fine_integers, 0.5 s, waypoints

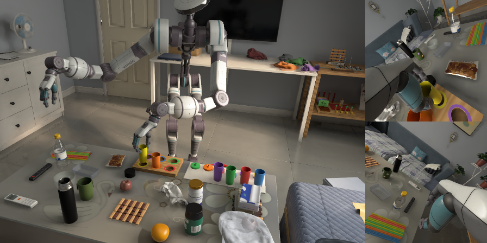R 520 -852 354, 7 -1 -100, 96 -25 7, 27, tips 21 25 153, 22 90 154, 9 54 93. L 684 -295 138, 0 0 -100, -69 72 0, 45, tips 21 -24 153, 30 -90 154, 5 -88 154. Camera 2145 -167 967, -91 7 -41, 6 100 3
52003,-85189,35402,24434,18872,765,2655,2135,2538,15332,2196,9041,15449,867,5426,9282,68361,-29497,13798,-11737,29134,-31,4456,2105,-2402,15307,3029,-8985,15448,536,-8811,15429

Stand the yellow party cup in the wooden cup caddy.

51997,-85196,35397,24434,18873,765,2657,2147,2569,15296,2178,8995,15442,860,5365,9236,68422,-29583,11240,-11732,29130,-46,3001,2180,-3364,15154,3002,-8299,15308,546,-8541,15351
